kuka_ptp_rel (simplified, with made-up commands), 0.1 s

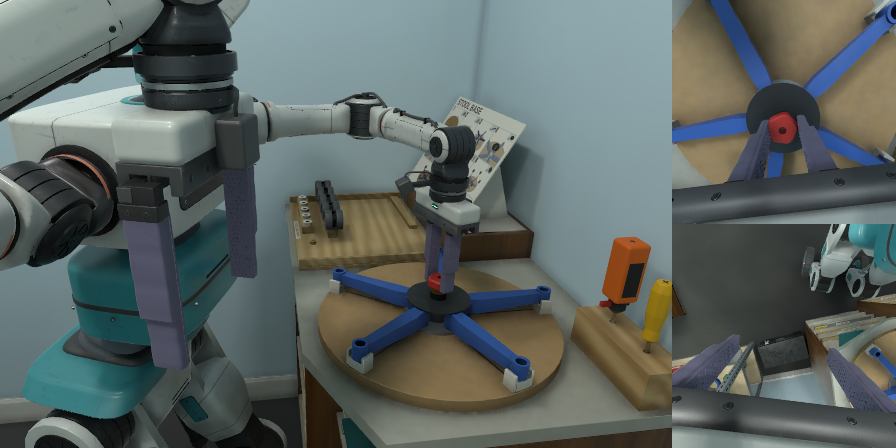R joints 147 71 -106 117 -55 115 -129, 300 -330 1122, 0 0 -100, 0 100 0, 128. L joints 88 39 -88 94 89 -91 92, 492 187 885, 0 0 -100, -61 79 0, 39. Torso joints 321. Base. Camera 481 -667 1350, -20 90 -39, 98 22 0

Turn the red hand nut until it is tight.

L: PTP_REL {A1 -0.18, A2 -0.19, A3 0.28, A4 -0.05, A5 -0.18, A6 -0.20, A7 -12.39}
L: GRIP(28.8)
